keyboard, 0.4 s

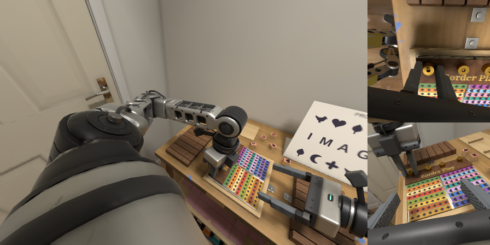R 251 348 174, -65 34 68, 72 0 69, 110. L 112 387 233, 0 100 0, 77 1 63, 26. Base. Head 57 38. Camera 433, 0 62 79, 100 0 0

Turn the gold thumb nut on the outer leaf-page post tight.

L> x13
